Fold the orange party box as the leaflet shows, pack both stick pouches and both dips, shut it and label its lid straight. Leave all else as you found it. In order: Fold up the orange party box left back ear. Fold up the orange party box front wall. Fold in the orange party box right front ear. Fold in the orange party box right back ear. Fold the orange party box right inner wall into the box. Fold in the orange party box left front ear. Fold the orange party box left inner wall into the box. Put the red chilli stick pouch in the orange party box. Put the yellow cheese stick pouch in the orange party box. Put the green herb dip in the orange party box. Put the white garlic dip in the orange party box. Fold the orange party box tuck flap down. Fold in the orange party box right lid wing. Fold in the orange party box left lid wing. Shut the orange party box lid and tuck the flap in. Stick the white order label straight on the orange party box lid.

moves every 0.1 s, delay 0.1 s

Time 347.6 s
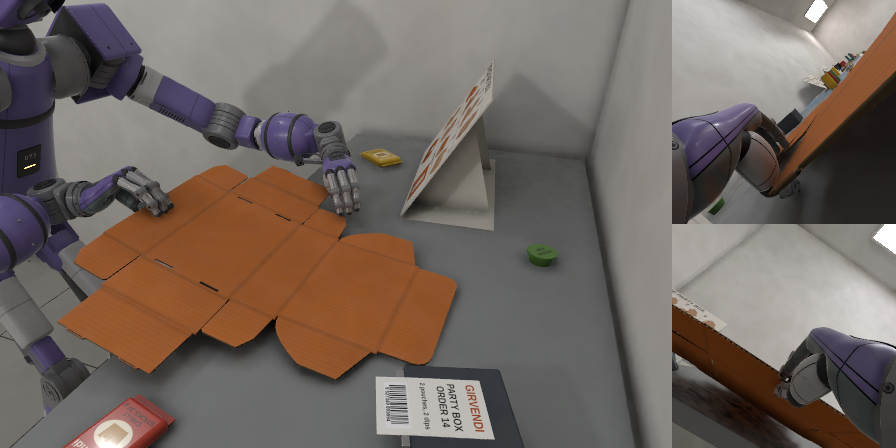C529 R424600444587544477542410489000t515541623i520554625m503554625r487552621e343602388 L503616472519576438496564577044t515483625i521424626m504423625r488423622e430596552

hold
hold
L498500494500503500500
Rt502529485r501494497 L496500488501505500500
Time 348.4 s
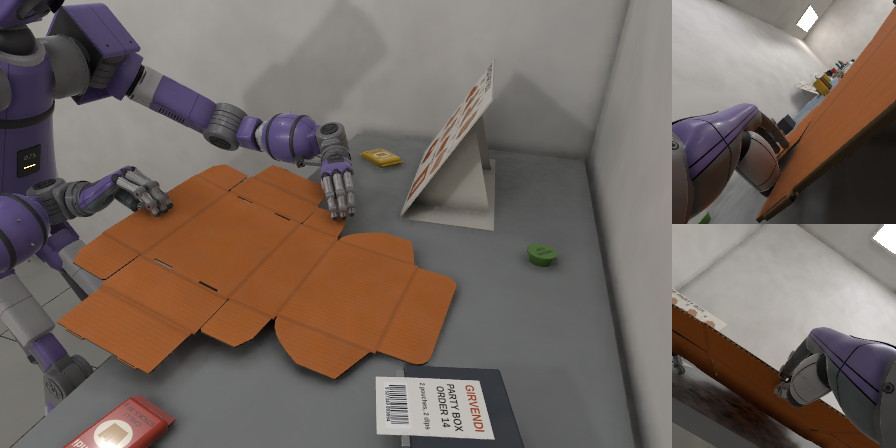C529 R424600444587544477542410489000t515541623i520554625m503554625r487552621e343602388 L501616467513577437503563577044t515483625i521424626m504423625r488423622e432595547

L495500485501506500500
L495500486501506500500
L497500490
hold
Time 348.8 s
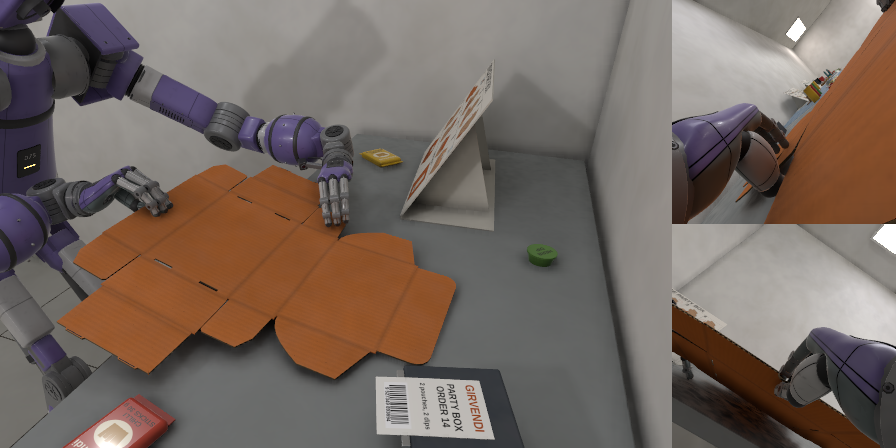C529 R424600444587544477542410489000t515541623i520554625m503553625r487552621e343602388 L499616460508577437511562578044t515483625i521424626m504423625r488423622e435593540

L500500500500500500500
Rt501528486
Rt502532482i499478488m501491495 L500499500500501499500t500497500i500503500m500502501r500503500
Rt503535480i499476487r501494497 L500497500503504497500t500494500i500506500m500504501r500505500
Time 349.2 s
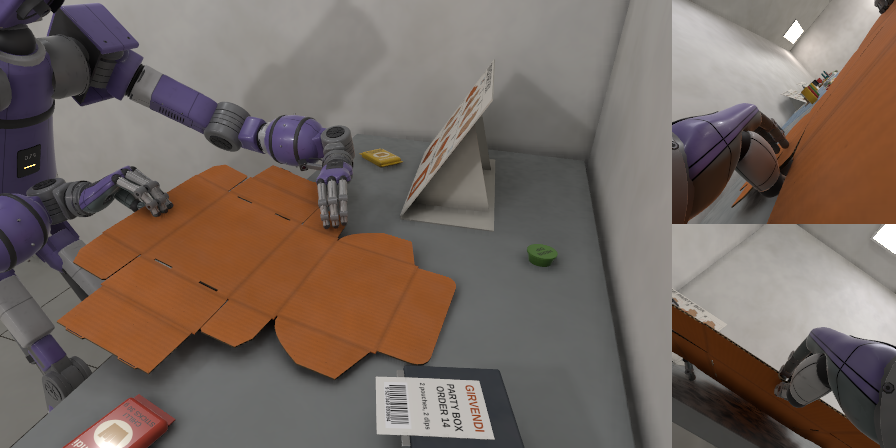C529 R424600444587544477542410489000t515541623i520554625m503553625r487552621e343602388 L498616459507577437512562578044t515483625i521424626m504423625r488424622e435593539

R500501500t503536479m502490495 L498495500506507494500m500505500r500505500
R499506500i498477488 L497494499507508493500t500494500i500506500m500506500r500505500
R499513501 L497495497507509493500t500494500i500506500m500506500r500505500
R499516501500501499500 L497496495508509493500t500500499i500506500m500505500r500505500
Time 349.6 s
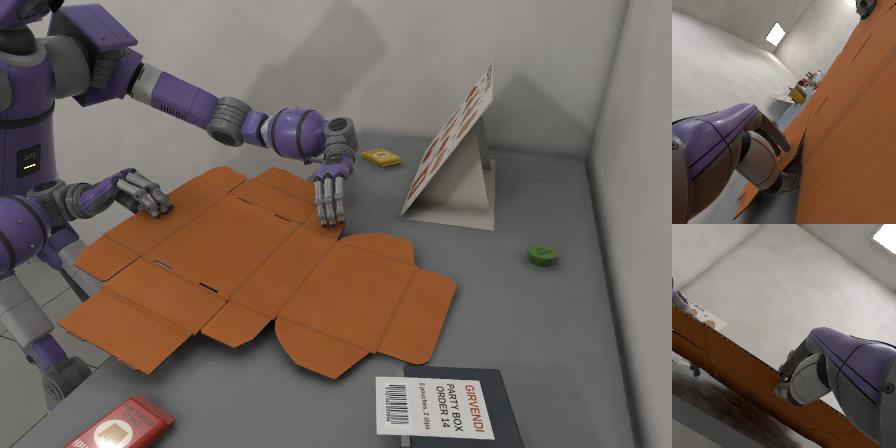C529 R424603444587544477542410489000t515541623i521554625m505553625r487551621e342603388 L497614459508582444527553581031t514477625i521432626m504430626r488430622e438588537

R499516501 L497496495508509494500i500506500m500506500r500505500
R498516501 L497497495508509493500i500500499m500506500r500505500
R498516501500500500500 L497497496508508493500t501500500i500499500m500506500r500505500
R499516501500501500500i498476487e500503503 L497497496507507493500t501500501m500506500r500505500
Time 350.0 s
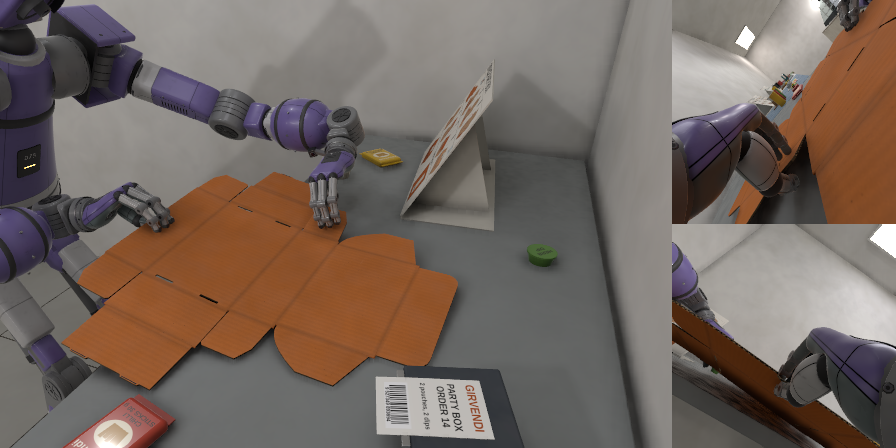C529 R423609445587542476541409489000t515541623i520554625m505553624r488550621e340606390 L496613458510587452542540582028t515479624i521434625m504437626r488436622e440583532

R499516501e501503503 L497498496508507493500m500506499r500505500
R499516501 L497498495509508492500m500506500r500505500
R499517501499500500500 L498497494509507492500t500499500m500506500r500505500
R499516500t501531484i498481490m499493496r501497498 L498496494509506492500m500505500r500505500
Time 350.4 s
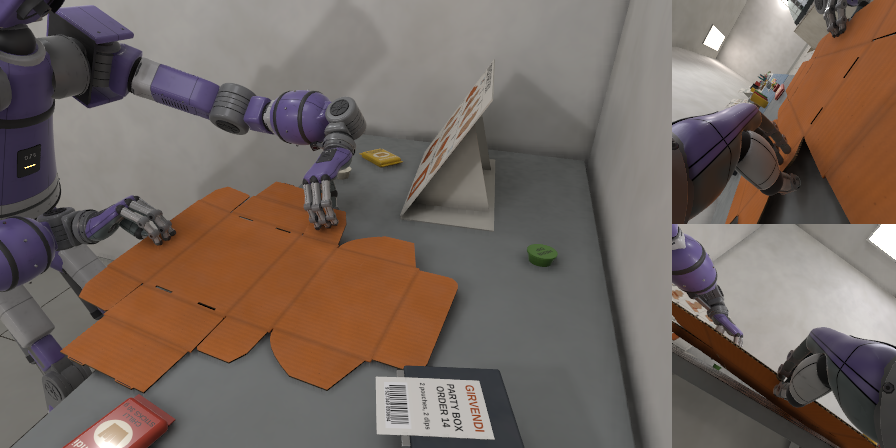C529 R423615445587542475540409488000t516541623i522554625m505553624r488550620e340607391 L495612456515591460553527581026t515479625i521434626m504443625r488442622e442580530

R498516500500501500500t499526488i498484492m499494497 L498496494509506492500t500495499i500502499r500503500
R498516501i498483492r500497499 L497496494510505493500t501479495i500510497m500503498
R499515501t500528486i499481491r500497499 L497496493510505493500t503464487i499519493m501507495
R499510501500500500500i497483492 L497497491510505492500t505457480i499523491m501510494
